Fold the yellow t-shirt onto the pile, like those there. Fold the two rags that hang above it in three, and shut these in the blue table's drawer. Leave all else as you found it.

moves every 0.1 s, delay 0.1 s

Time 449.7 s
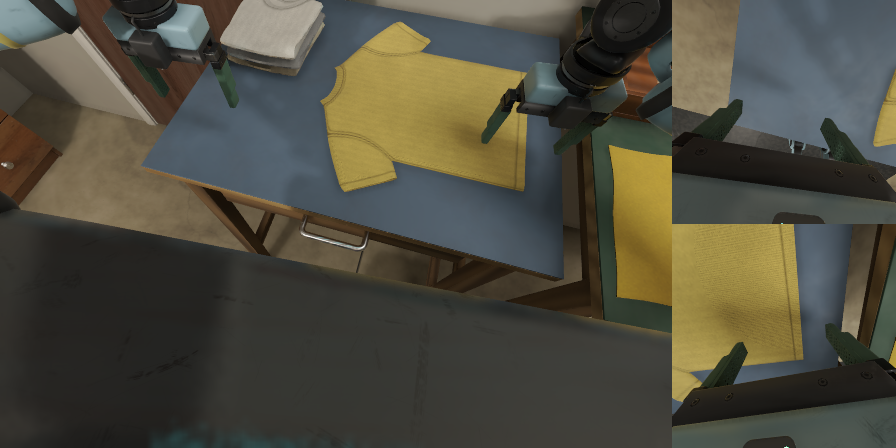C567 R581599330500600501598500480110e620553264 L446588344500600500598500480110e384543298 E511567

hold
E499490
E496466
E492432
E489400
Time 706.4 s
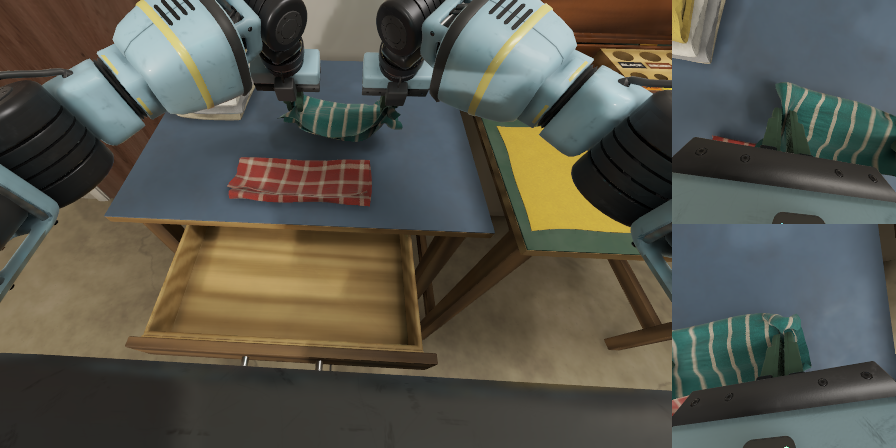C557 R528592376502592539600500495004e577547296 L481591378501592539600501496008e425549303 E503557

R493498477 L492498478
R492499475 L492500475
R492499474499500499500 L491500474
R492500474 L491499474
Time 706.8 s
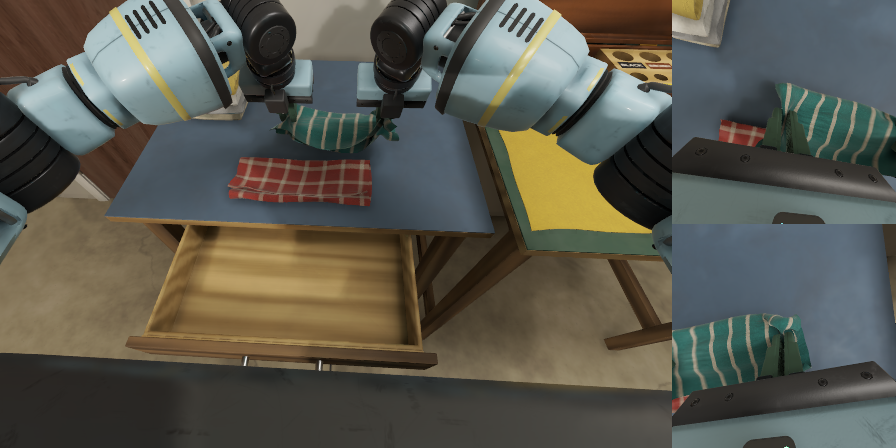C557 R524591365503592539600499495004e582548295 L478591368501592540600501496008e415550301 E503557

R492500474 L491499473499500501500
R492500474e508499498 L491500473
R492500473 L491500474e481499493
R492500473 L491500474
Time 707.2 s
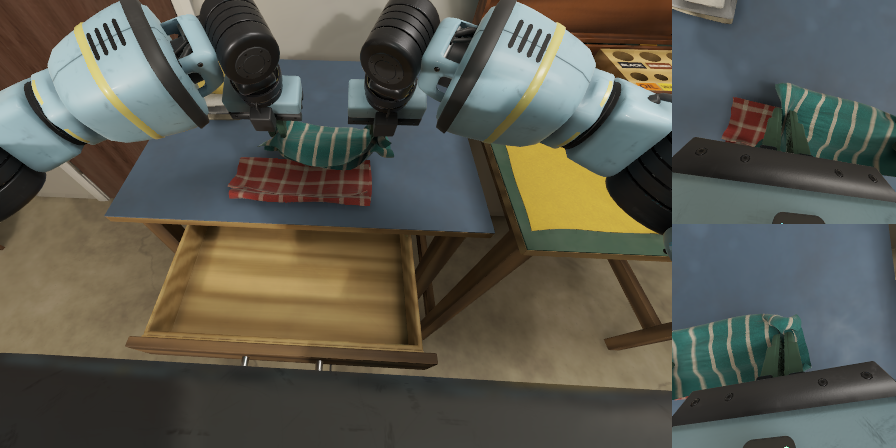C557 R520590353503592539600499495004e585548294 L474591356501592539600501496008e406551298 E503557

R493500474 L492499474
R493500475 L492500474
R493501473 L492500473
R492501472 L492501472
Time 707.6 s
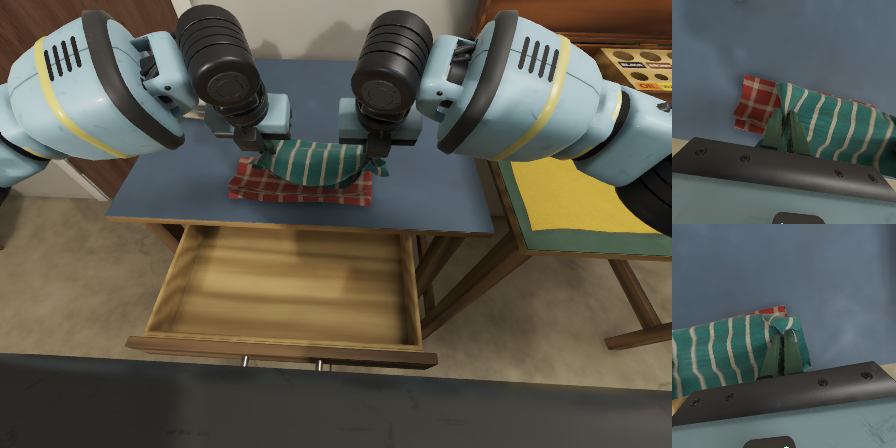C557 R516590342503592539600499495004e587550294 L470590344501592539600501496008e399552294 E503557

R493501471500500499500 L491502471
R492502470e499501500 L491503469e484499490
R492504468e498501500 L491503468
R492505468 L491504468
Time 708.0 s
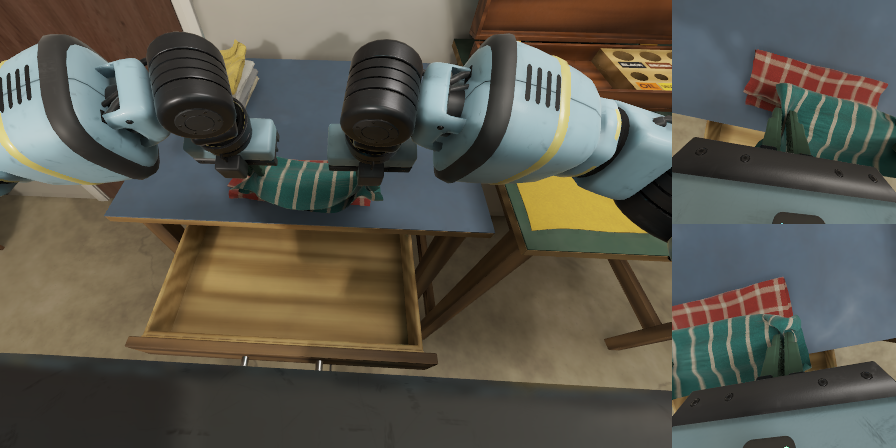C557 R513591330503592539600499495004e586551294 L467592333501592539600501496008e392553290 E503557

R493506469 L491506469
R493506470 L492506470
R493506472e494498502 L492506472
R494507474e494491503 L492507474
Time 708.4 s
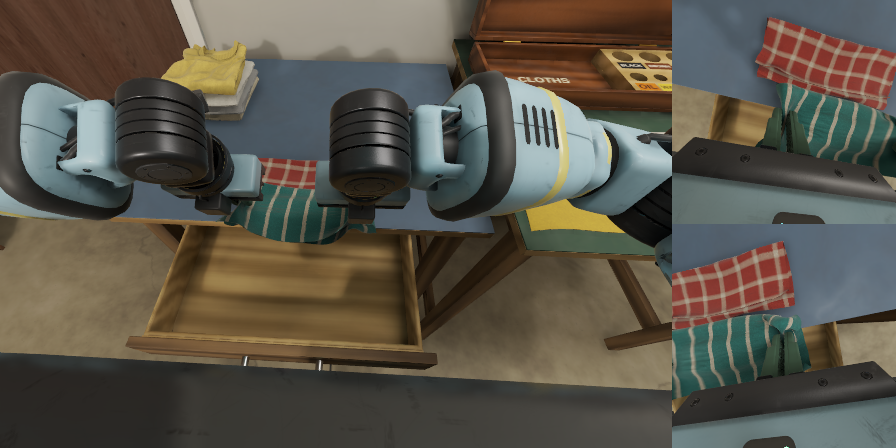C557 R510594317503592539600499495004e584553294 L463594319501592539600501496009e386555286 E503557

R495508477e494496502 L493508477
R495509480e493501502 L494509480
R496510485e494505501 L495511485
R497512489 L495512489
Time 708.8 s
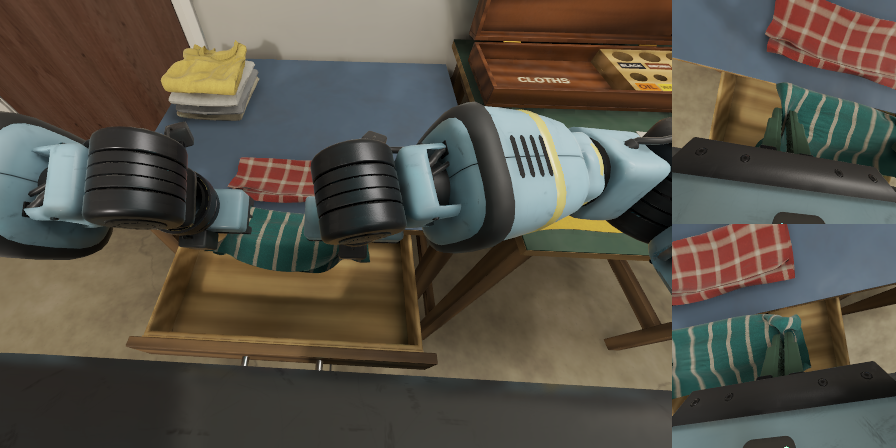C557 R507597307503592539600499495004e581552295 L461597309501592539600501496009e383557282 E503557

R497518491 L496517491
R498524492 L496524493
R498528495 L496529495
R499531496 L497531496e497512493
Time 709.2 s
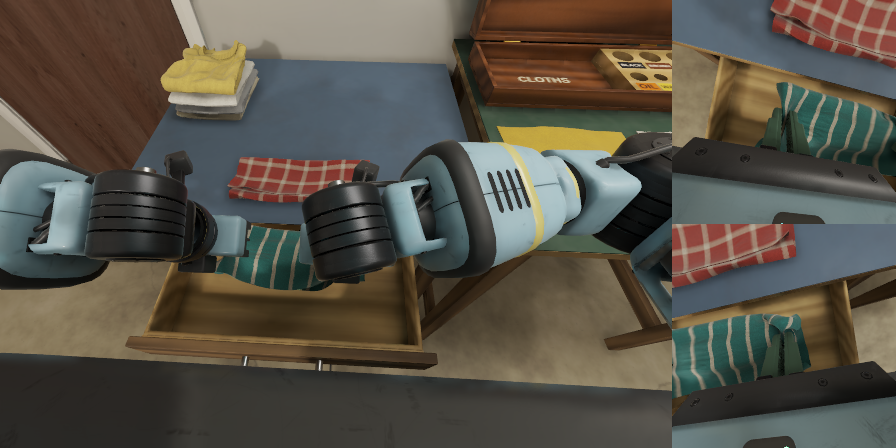C557 R505606303503592539600499495004e580559294 L459606306501592539600501496009e381562279 E503557

R500530498 L498530498e498510494
R500527503 L498527502
R501524512 L499524512
R502521520e503504498 L500521520
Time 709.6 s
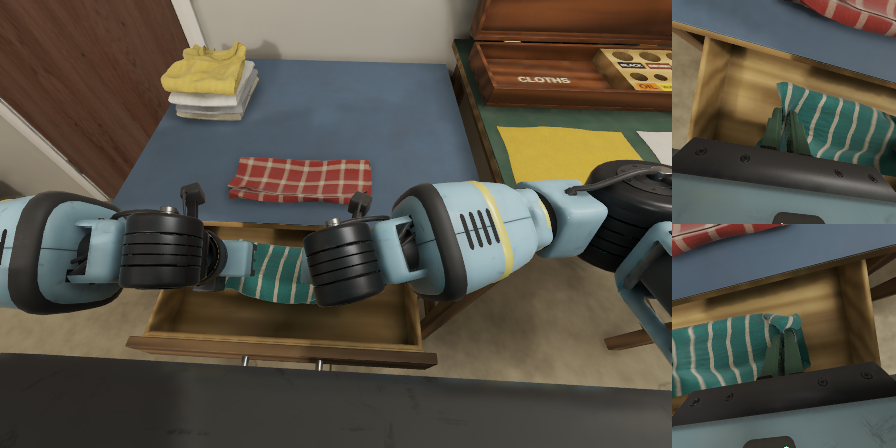C557 R505619304503592539600499495004e580565292 L459619307501592539600501496009e381566277 E503557

R502516524 L500516524
R502512526e503505498 L500512525
R502508524e503506498 L500508524
R503505522e502502499 L500505522
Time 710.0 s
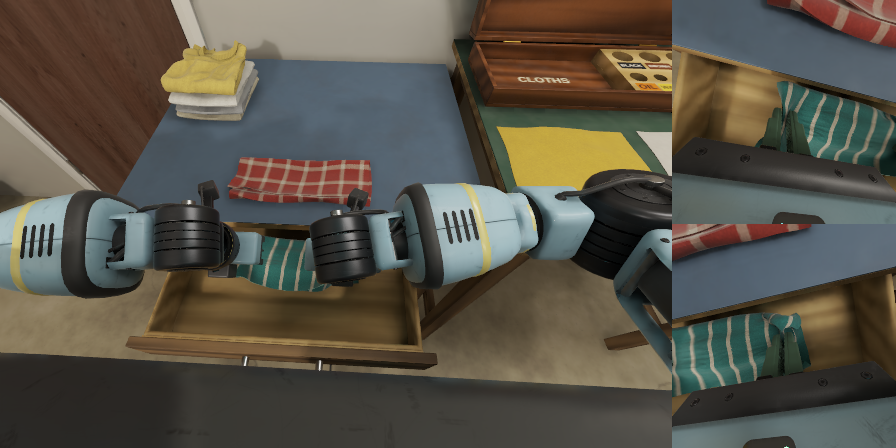C557 R505624313503592539600499495004e580567291 L459625315501592538600501496009e383567278 E503557

R502503518e501498500 L500503518
R502502513 L500501513
R501501508 L499500508
hold
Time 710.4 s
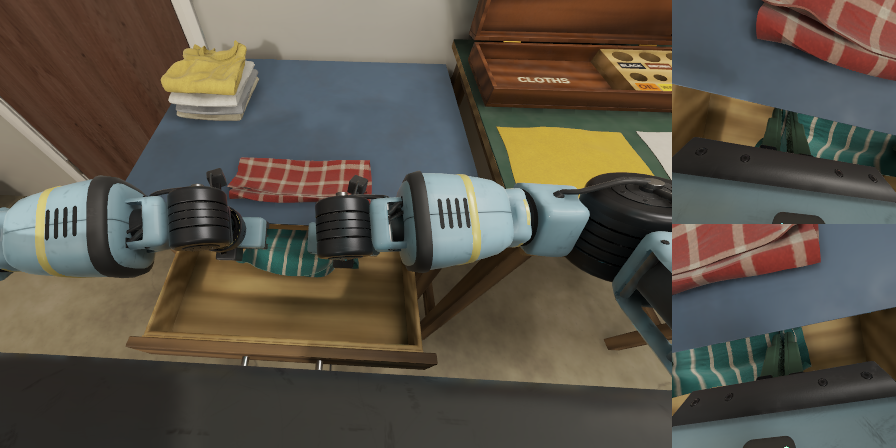C557 R506626320503592539600499495004e580566292 L459626322501592539600501496009e385567280 E503557

hold
R502500501
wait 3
L499501501
R501502501 L500503500
